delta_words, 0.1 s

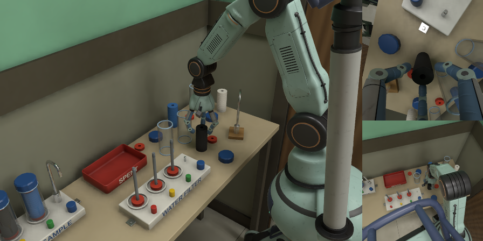R 62 702 1039, 1 100 0, -77 0 64, 54, tips 0 -34 146, 31 18 146, -31 18 146. Base. Camera 1619, -1 54 84, 100 2 0

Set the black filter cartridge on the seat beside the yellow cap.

R down 7 tipaway 0 close 8t500505500i496498500m504498500
